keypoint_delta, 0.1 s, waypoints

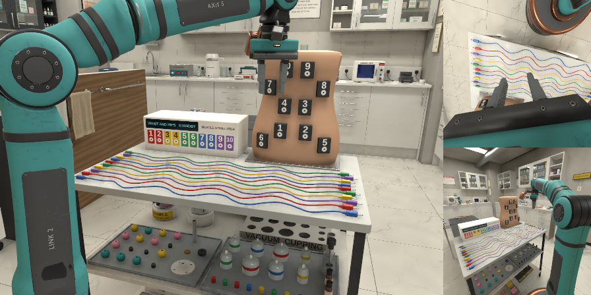R 128 89 867, -1 100 3, -99 0 -16, 42. Camera 411, 0 27 96, 100 0 0

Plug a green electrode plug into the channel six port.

R435513543469499527511498521
